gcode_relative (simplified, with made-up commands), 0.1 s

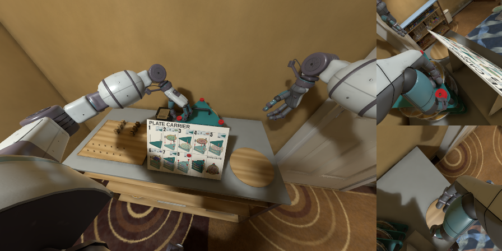R 747 -172 289, -34 63 -70, 30 -63 -71, 44, tips 22 26 153, 30 90 154, 6 90 154. L 603 278 227, 0 0 -100, -8 100 0, 38, tips 22 -29 153, 30 -87 155, 5 -86 154. Base. Head 22 46. Camera 118 28 709, 65 26 -72, 37 -93 0

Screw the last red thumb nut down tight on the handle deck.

T1 G91 G1 X0.0 Y0.0 Z0.0 A0.0 B0.0 C0.0 S43.9
T2 G91 G1 X0.6 Y1.1 Z4.0 A0.1 B0.0 C-0.1 S45.8
T2 M100 (thumb) -0.4 -2.3 -0.2
